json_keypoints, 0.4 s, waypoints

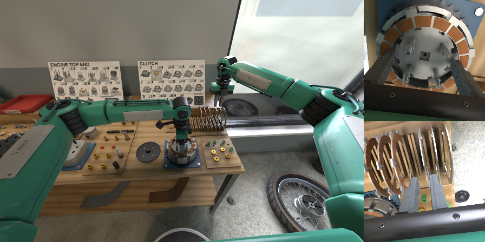R 705 -249 169, 0 0 -100, -2 -100 0, 17. L 521 -31 71, 0 -1 -100, 100 -1 0, 87. Base. Camera 141 -7 545, 75 -5 -65, -7 -100 0
{"right": {"points": [705.9, -248.9, 289.3, 705.9, -230.1, 169.3, 705.1, -267.2, 169.2]}, "left": {"points": [521.3, -29.8, 191.2, 574.8, -31.1, 71.1, 467.4, -30.0, 71.3]}, "base": [0.0, 0.0, 0.000]}

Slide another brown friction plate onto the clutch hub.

{"right": {"points": [705.2, -248.6, 289.5, 705.6, -229.7, 169.6, 704.8, -266.8, 169.5]}, "left": {"points": [520.6, -29.5, 188.3, 578.6, -31.1, 68.3, 462.5, -30.0, 68.4]}, "base": [0.0, 0.1, 0.000]}
